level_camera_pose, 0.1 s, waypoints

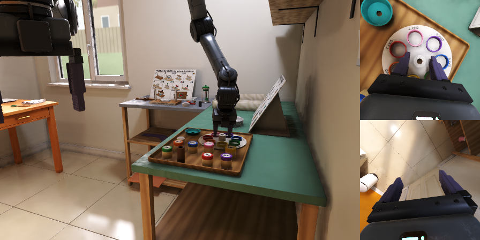R -204 67 340, 0 100 0, 76 0 65, 94. L 182 324 1001, 2 87 50, 100 0 -4, 51. Base. Camera 374, 0 26 97, 100 2 0
R449517335500600500576500565094 L545581500502587550600500496051 B500500500

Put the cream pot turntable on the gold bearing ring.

L546582500502587550600500496051
